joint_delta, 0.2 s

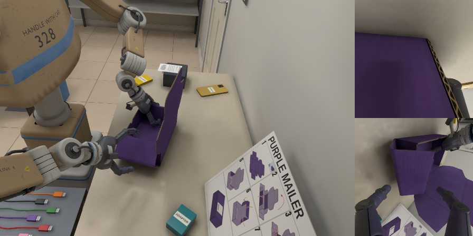R joints 57 65 -119 124 19 -21 34, 336 -186 112, 55 60 -58, 14 62 77, 100, tips 0 -59 146, 0 58 146. L joints 58 7 -106 84 -53 -64 62, 403 86 3, 57 3 -82, 4 100 7, 6, tips 0 12 129, 0 -10 129. Torso joints 585. Base. Camera 450 -689 702, 2 75 -66, 100 2 6

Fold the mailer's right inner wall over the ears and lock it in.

R473446509467521477497501t500500500i500500500 L498496494492507501498494t500495498i500506499
